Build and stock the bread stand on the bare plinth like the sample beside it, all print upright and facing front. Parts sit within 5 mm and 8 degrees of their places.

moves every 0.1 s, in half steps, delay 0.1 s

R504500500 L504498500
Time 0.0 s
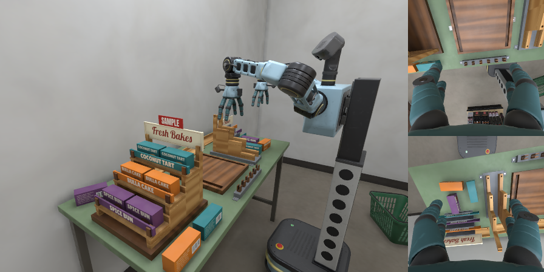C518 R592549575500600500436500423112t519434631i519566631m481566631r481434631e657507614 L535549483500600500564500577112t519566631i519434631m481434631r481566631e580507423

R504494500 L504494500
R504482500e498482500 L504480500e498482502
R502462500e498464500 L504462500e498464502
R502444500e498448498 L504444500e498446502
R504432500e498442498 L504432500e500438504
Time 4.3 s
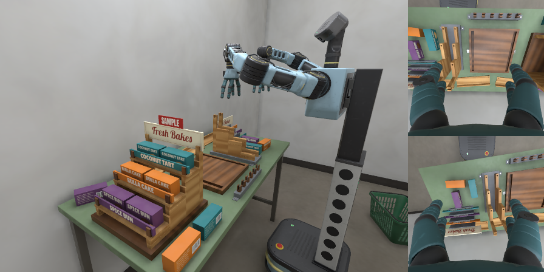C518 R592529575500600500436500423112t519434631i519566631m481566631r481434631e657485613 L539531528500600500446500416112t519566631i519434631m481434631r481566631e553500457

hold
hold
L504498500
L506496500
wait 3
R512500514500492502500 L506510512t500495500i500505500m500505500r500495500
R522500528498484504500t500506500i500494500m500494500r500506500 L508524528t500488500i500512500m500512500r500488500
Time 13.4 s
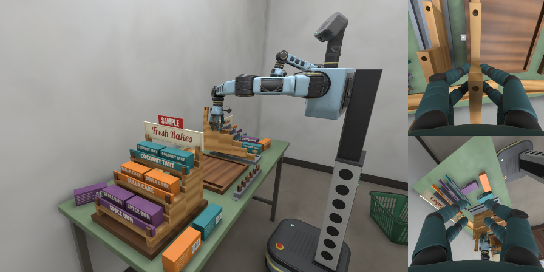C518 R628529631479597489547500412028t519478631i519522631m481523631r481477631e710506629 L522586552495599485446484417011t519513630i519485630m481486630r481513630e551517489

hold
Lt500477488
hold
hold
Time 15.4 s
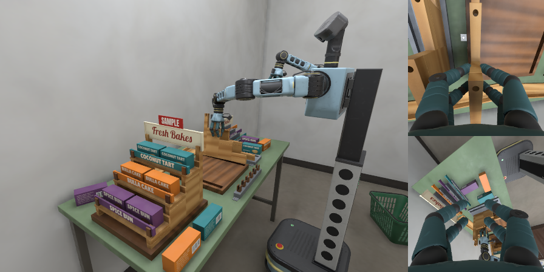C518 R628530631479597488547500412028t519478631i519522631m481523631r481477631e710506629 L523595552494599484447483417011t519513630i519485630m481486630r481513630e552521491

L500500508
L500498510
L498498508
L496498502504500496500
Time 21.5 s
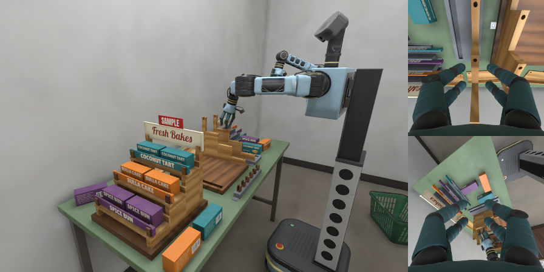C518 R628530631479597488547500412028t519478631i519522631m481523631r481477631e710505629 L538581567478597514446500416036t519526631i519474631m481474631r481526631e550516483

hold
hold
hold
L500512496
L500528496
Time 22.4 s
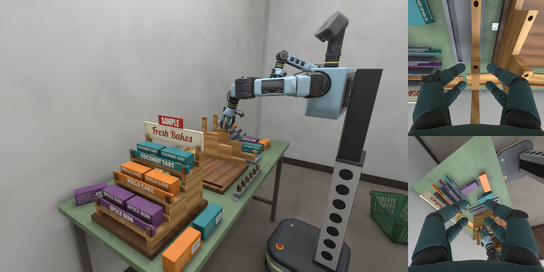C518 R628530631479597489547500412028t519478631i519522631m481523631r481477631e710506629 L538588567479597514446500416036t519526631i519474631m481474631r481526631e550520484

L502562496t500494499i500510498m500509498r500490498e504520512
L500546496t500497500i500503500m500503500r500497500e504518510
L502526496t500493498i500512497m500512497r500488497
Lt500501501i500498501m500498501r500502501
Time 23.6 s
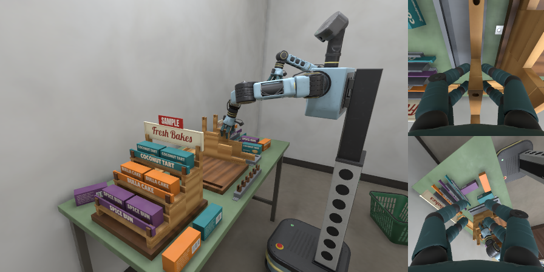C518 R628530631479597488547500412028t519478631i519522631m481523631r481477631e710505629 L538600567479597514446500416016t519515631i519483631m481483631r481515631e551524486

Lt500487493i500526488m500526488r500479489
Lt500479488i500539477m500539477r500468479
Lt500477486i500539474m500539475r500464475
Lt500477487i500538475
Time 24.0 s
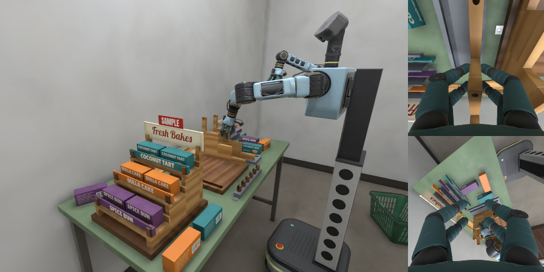C518 R628530631479597488547500412028t519478631i519522631m481523631r481477631e710506629 L538600567479597514446500416011t519513630i519485630m481485630r481513631e551524486

Lm500537476
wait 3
L502480498
L502462498
L502432498
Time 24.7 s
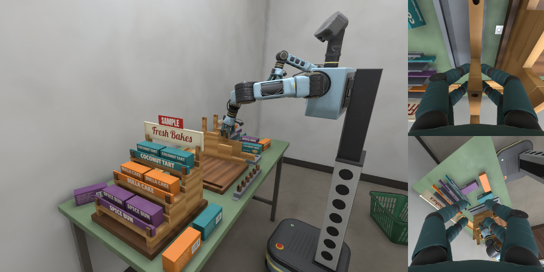C518 R628530631479597488547500412028t519478631i519522631m481523631r481477631e710506629 L538599567478597514446500416011t519513630i519485631m481485630r481513631e551524486

L502404496
L500376490
Re498500500 L500356482502500498500e494440472
L498346468e496436460
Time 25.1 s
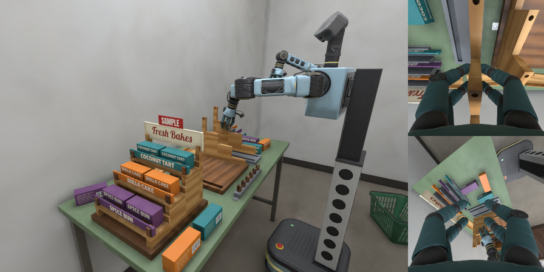C518 R628530631479597488547500412028t519478631i519522631m481523631r481477631e710505629 L538584566478597514446500416011t519513630i519485631m481485630r481513631e550519483

L494344450504500496500e496440446
Re496500502 L490352426e500450426
L484368402504500496500e504460408
L475398378502500496500e511474386
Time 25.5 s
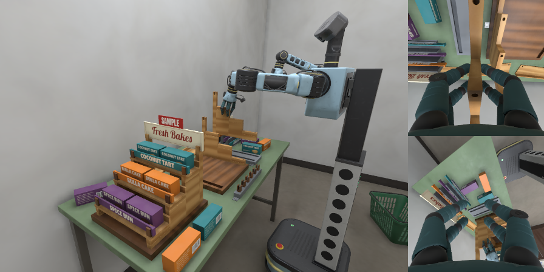C518 R628530631479597488547500412028t519478631i519522631m481523631r481477631e710505629 L537560558480597517446503416011t519513630i519485631m481485630r481512631e549509474

R502498496 L465424362502500494500
L451452354502500494500
L435472354502500494500
L409486368504500496500
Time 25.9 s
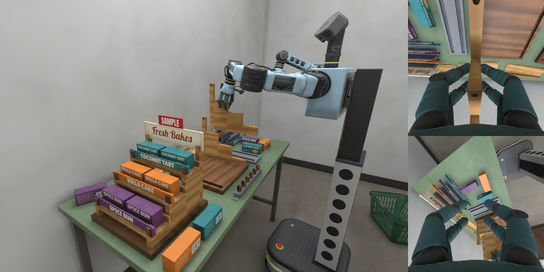C518 R628529631479597488547500412028t519478631i519522631m481523631r481477631e710506629 L529548534483597519446507416011t519513630i519485631m481485630r481512631e553508450

L387492385504500496500
L372496399502500496500
L364500407502500496500
L368504403e504500494
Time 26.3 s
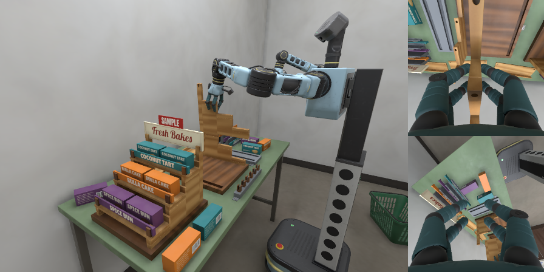C518 R628529631479597489547500412028t519478631i519522631m481523631r481477631e710506629 L509547517485597521446510416011t519513630i519485631m481485630r481512631e557510441

L376510395502498498500e500498500
L389526386502498498500
L401546382504498498500
L418578392504500498500t500478489r500464475
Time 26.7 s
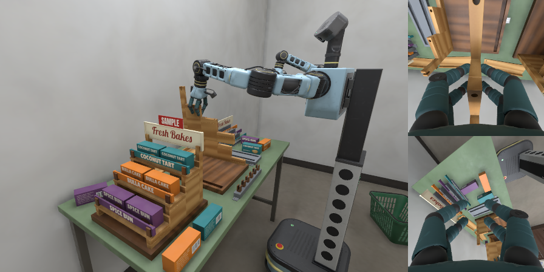C518 R628529631479597489547500412028t519478631i519522631m481523631r481477631e710506629 L492550503487597523446513417011t519513630i519485631m481485630r481512631e557510441

L434606404
L452630426502500498500
L468642444
L482640462
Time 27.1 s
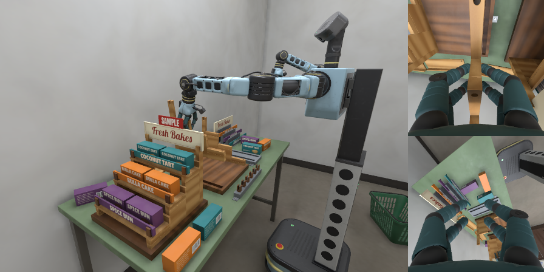C518 R628529631479597489547500412028t519478631i519522631m481523631r481477631e710506629 L481568489489596525446516417011t519513630i519486630m481485630r481513631e557514441

L492628474500498500500
L498604484e490524522
L502578490e490520520
L502546496
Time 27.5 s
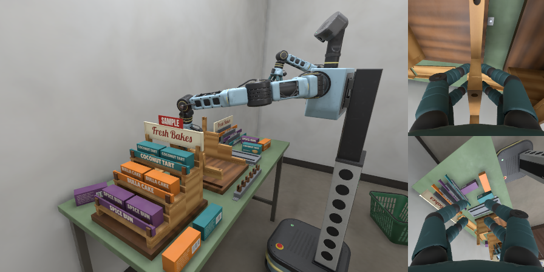C518 R628529631479597489547500412028t519478631i519522631m481523631r481477631e710506629 L479588485490596525447516417011t519513630i519486630m481485630r481512631e556520443

L504520498500500500500
hold
L504498498
hold
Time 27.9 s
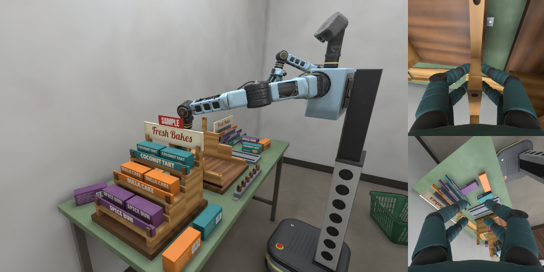C518 R628529631479597489547500412028t519478631i519522631m481523631r481477631e710506629 L479593484490596525447516417011t519513630i519486630m481485630r481512631e555521445

hold
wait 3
L506494502
hold
hold
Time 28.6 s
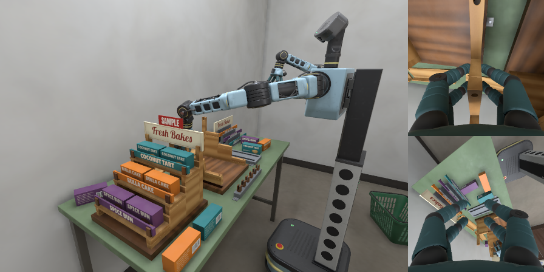C518 R628529631479597489547500412028t519478631i519522631m481523631r481477631e710506629 L479593485490596525447516417011t519513630i519486630m481485630r481512631e555521445

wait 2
L504498502500498498500
L506502502
L506506502
L504508500
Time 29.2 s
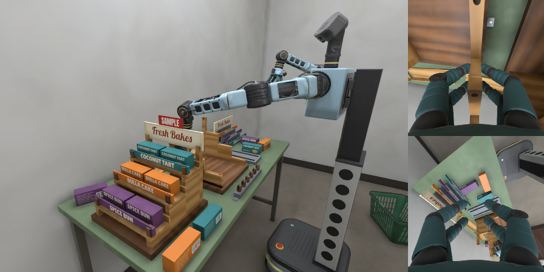C518 R628529631479597489547500412028t519478631i519522631m481523631r481477631e710506629 L479594485490596525448517417011t519513630i519486630m481485630r481512631e555522445

L504508500
L504506500
L500502500
L494498498
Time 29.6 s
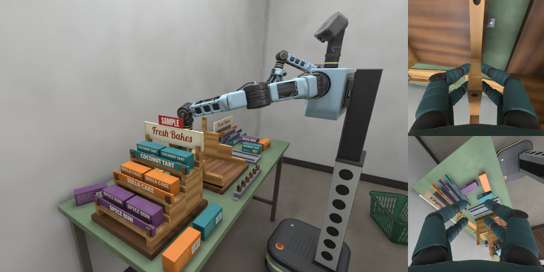C518 R628529631479597489547500412028t519478631i519522631m481523631r481477631e710506629 L479596485490596525448517416011t519513630i519486630m481485630r481512631e555522446

L492498498
L490498498
L496496502498500500500
L502498508494500504500
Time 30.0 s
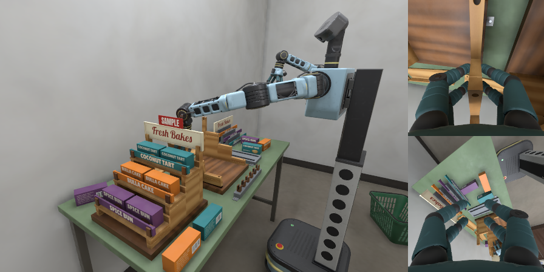C518 R628529631479597489547500412028t519478631i519522631m481523631r481477631e710506629 L478596485490596526448517416011t519513630i519486630m481485630r481513631e554523448

L506498512492500506500
L508500514490500506500
L508500514490500506500
L508502516490500506500
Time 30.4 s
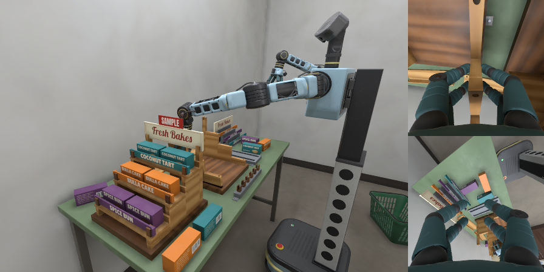C518 R628529631479597489547500412028t519478631i519522631m481523631r481477631e710506629 L478596486488597522447513416011t519513630i519486630m481485630r481513631e554523448

L510498514492500506500
L512496512492500508500
L512494512492500508500
L510496512492500508500
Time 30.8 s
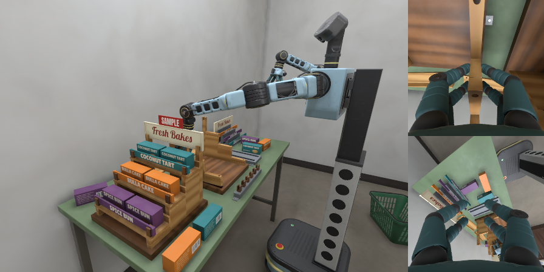C518 R628529631479597489547500412028t519478631i519522631m481523631r481477631e710506629 L479597488486598517447507415011t519513630i519486630m481485630r481513631e554522447

L510496510
L510500504498500506500
L510502500502500506500
L512504498504500506500
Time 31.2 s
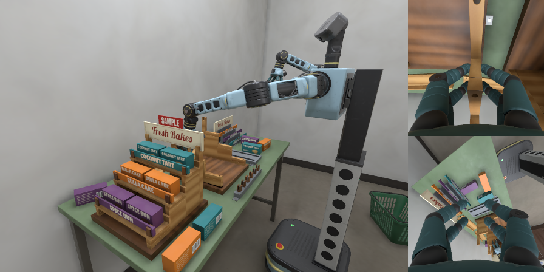C518 R628529631479597489547500412028t519478631i519522631m481523631r481477631e710506629 L480597489482598513447502415011t519513630i519486630m481485630r481513631e555521446

L510506498
L510506498
L508508498
L508508498
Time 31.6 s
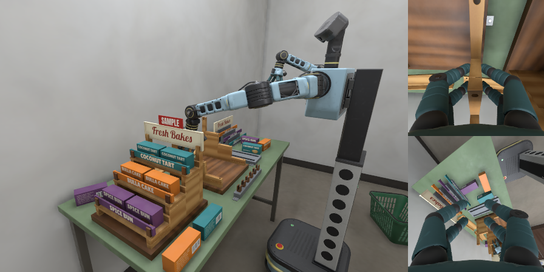C518 R628529631479597489547500412028t519478631i519522631m481523631r481477631e710506629 L482598489480597515447502415011t519513630i519486630m481485630r481513631e556521443

L508508498
hold
hold
hold
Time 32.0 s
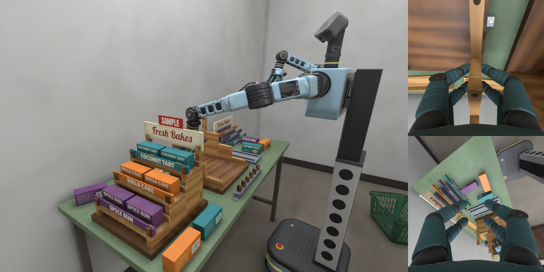C518 R628529631479597489547500412028t519478631i519522631m481523631r481477631e710506629 L482600489480597515447502415011t519513630i519486630m481485630r481512631e556522443

L502496500
Lt500478489r500464474
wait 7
L504498500t500486494i500527486m500526487r500474486
Lt500497499i500507498m500507498r500493498
Lt500502500i500498500m500498500r500502500
Lt500503500i500496500m500497500r500503500
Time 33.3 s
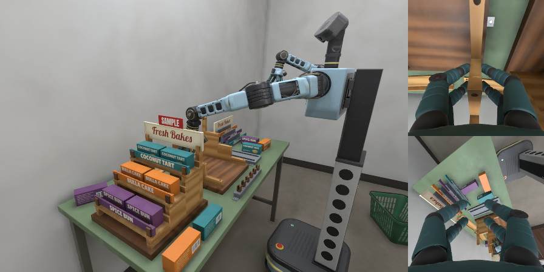C518 R628529631479597489547500412028t519478631i519522631m481523631r481477631e710506629 L482600489480597515447502415013t519514630i519485631m481484631r481513631e556522443

Lt500506500i500494500m500494500r500508500
Lt500508501i500493500m500493500r500509500
Li500495500m500495500
Lt500503501r500504500
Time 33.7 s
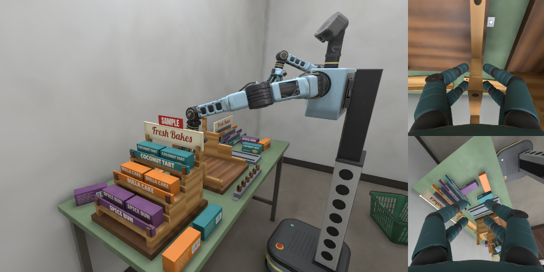C518 R628529631479597489547500412028t519478631i519522631m481523631r481477631e710506629 L482600489480597515447502415028t519522631i519478631m481477631r481522631e556522443

L502494498t500501500r500501500
L502482498
L502462500
L504438500
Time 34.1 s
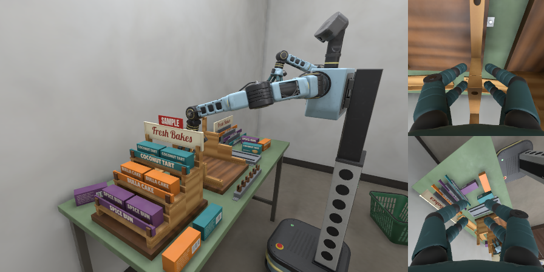C518 R628529631479597489547500412028t519478631i519522631m481523631r481477631e710506629 L482598489480597515447502415030t519523631i519477631m481477631r481523631e556522443

L504420500500504500500
L508412502498514500500
L518408510496528500500
L538404522494544498500
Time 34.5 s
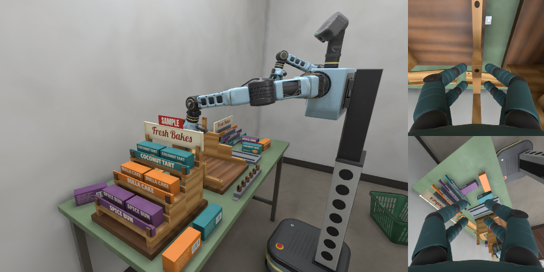C518 R628529631479597489547500412028t519478631i519522631m481523631r481477631e710506629 L483584489481597515442501419030t519523631i519477631m481477631r481523631e557518439

L558402534494554496500
L576404546494562496500
L588406554496564496500
L596410558496564498500
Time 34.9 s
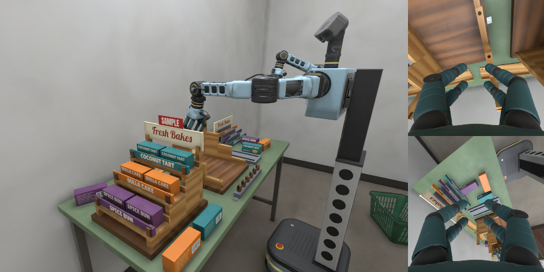C518 R628529631479597489547500412028t519478631i519522631m481523631r481477631e710506629 L492571495486598517422500438030t519523631i519477631m481477631r481523631e559516437

L600412560498564498500
L602414560498564498500
L604416560500564496500e498482506
L604416560502564496500e494478512
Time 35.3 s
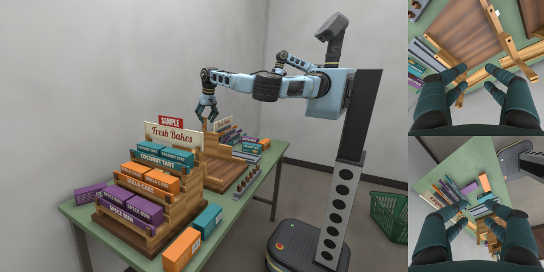C518 R628529631479597489547500412028t519478631i519522631m481523631r481477631e710506629 L508557504493598519405499469030t519523631i519477631m481477631r481523631e560514435

L602416560502564498500
L602414562504562498500
L600416560504560498500
L594420556504554498500
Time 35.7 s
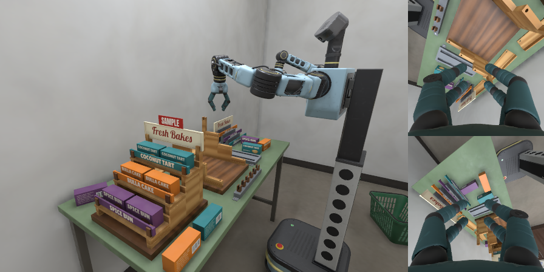C518 R628529631479597489547500412028t519478631i519522631m481523631r481477631e710506629 L524543514500598521400500503030t519523631i519477631m481477631r481523631e559510437

L584428548504546498500
L566442538504534498500
L548456528504524498500
L530474516
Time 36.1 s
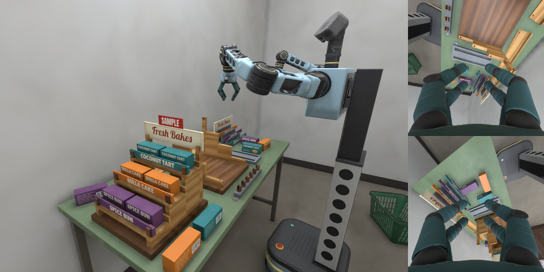C518 R628529631479597489547500412028t519478631i519522631m481523631r481477631e710506629 L537532522506597522404500527030t519523631i519477631m481477631r481523631e557507442

hold
hold
hold
hold
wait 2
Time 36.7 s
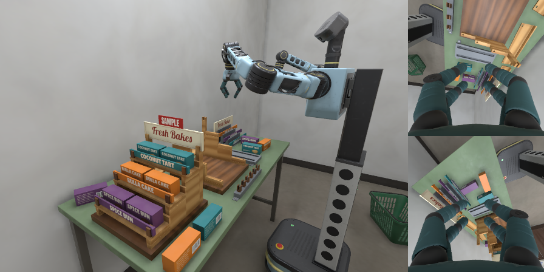C518 R628529631479597489547500412028t519478631i519522631m481523631r481477631e710506629 L539530524508597523405500531030t519523631i519477631m481477631r481523631e556506444

L500500498
hold
hold
L500500498
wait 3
B502501503
B505505509
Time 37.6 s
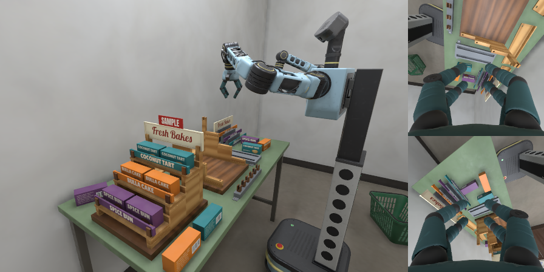C518 R628529631479597489547500412028t519478631i519522631m481523631r481477631e710506629 L539530524508597523405500531030t519523631i519477631m481477631r481523631e556506444

L500500498 B509509518
B514513527
B519518536
B523522543
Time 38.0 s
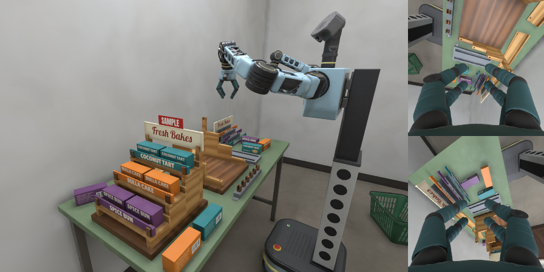C518 R614529628479597487553500415028t519478631i519522631m481523631r481477631e698506631 L532530515506597523403500524030t519523631i519477631m481477631r481523631e554506438

B526525550
B529529557
B532532563
B535535568
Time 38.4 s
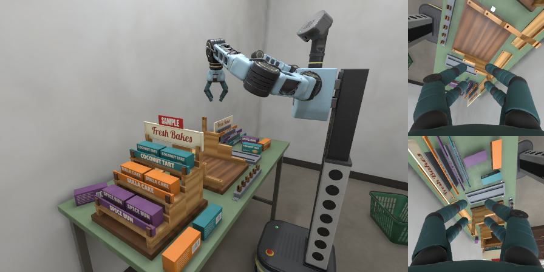C518 R579530616482597484566500425028t519478631i519522631m481523631r481477631e664506632 L516530491502597524400500509030t519523631i519477631m481477631r481523631e550506420

B537537572
B539540576
B540541579
B541542581
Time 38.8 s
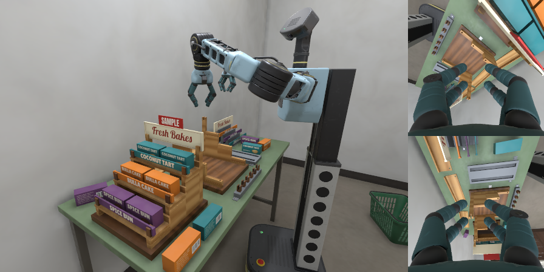C518 R533530590486597480581500441028t519478631i519522631m481523631r481477631e614506625 L499530454497597524401500486030t519523631i519477631m481477631r481523631e549506393

B541542582
B541543581
B540542580
B539541578
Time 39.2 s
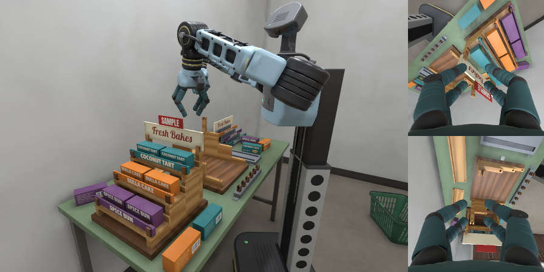C518 R487530544492597477594500466028t519478631i519522631m481523631r481477631e549506597 L492530404491597522409500459030t519523631i519477631m481477631r481523631e559506355

B538539576
B536537572
B534534567
B532531561
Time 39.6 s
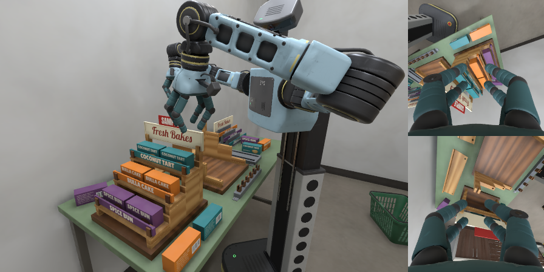C518 R463530504497597476599500485028t519478631i519522631m481523631r481477631e518506573 L495530368486597520418501442030t519523631i519477631m481477631r481523631e569506337

B529528555
B525525549
B521521541
B517516533
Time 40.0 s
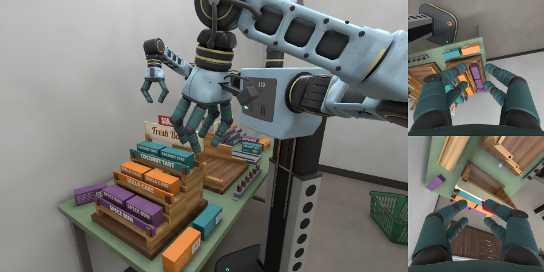C518 R449530469501597476600500501028t519478631i519522631m481523631r481477631e491506544 L503530340483597518429501430030t519523631i519477631m481477631r481523631e581506320

B513512525
B509508517
B504504508
hold
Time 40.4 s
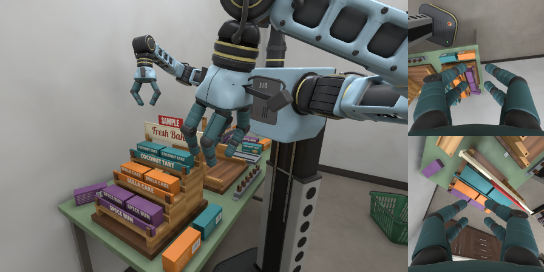C518 R446529453502597476600500508028t519478631i519522631m481523631r481477631e481506529 L508530328482597517434500425030t519523631i519477631m481477631r481523631e588506313

hold
hold
hold
hold
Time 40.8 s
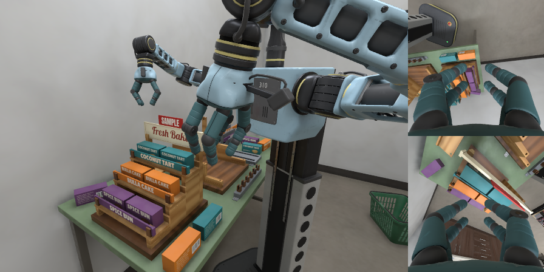C518 R446529454502597476600500508028t519478631i519522631m481523631r481477631e480506528 L509530329482597516434500425030t519523631i519477631m481477631r481523631e589506313

hold
hold
hold
R494510514500502500500i500499500
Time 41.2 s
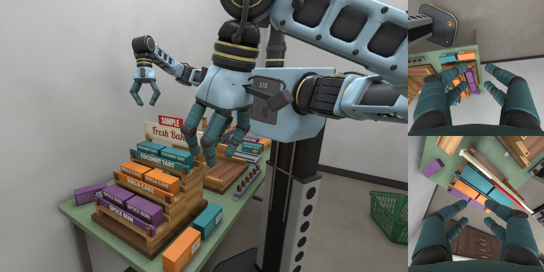C518 R446529454502597476600500508028t519478631i519522631m481523631r481477631e480506528 L508530329482597516434500425030t519523631i519477631m481477631r481523631e589506313

R482522528502504500500t500507498i500490497m500490497r500510497
R464538550504510498500t500503500i500497500m500496500r500504500
R448548570506516496500t500508498i500488497m500488497r500512497
R430560588506520496500t500499501i500502501m500501501r500499501
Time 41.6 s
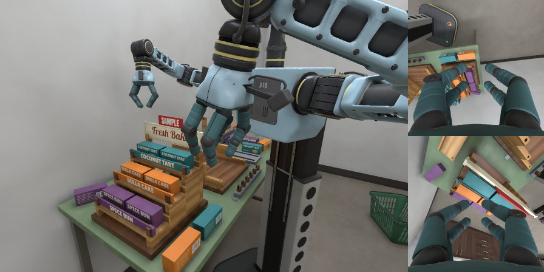C518 R441534460502597478600499504018t519482630i519517630m481517630r481483630e482508530 L508530329482597516434500425030t519523631i519477631m481477631r481523631e589506313

R416568600508526496500t500506498i500491497m500491497r500509497
R408572606510532496500t500497501i500505502m500505502r500495502
R408572610514536496500
R421574618516540496500
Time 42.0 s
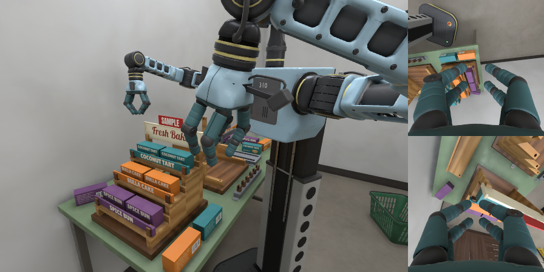C518 R428544474502598481599496490014t519484630i519514629m481514629r481486629e483511532 L508530329482597516434500425030t519523631i519477631m481477631r481523631e589506313

R439578624516542496500m500503501r500497501
R459592620516542498500
R474610608514540500500
R486630586514536500500
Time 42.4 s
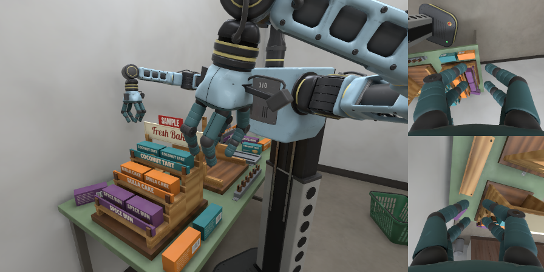C518 R418558493502599488594494468021t519481631i519519631m481519631r481481631e484513534 L508530329482597516434500425030t519523631i519477631m481477631r481523631e589506313

R494646566512532500500e510520512
R496656546510530500500e500520500
R500660534510528502500
R500660522508524502500
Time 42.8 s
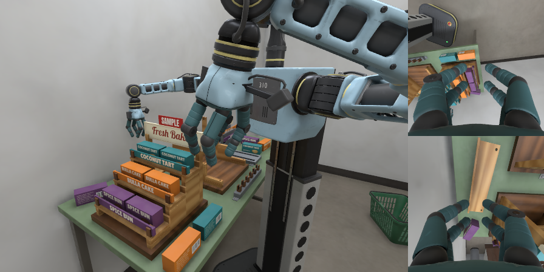C518 R416585505501600495586496449022t519481631i519519631m481519631r481481631e486518535 L508530329482597516434500425030t519523631i519477631m481477631r481523631e589506313

R502658516508522502500
R504644510506520502500
R504624506506516502500
R504592502504512502500
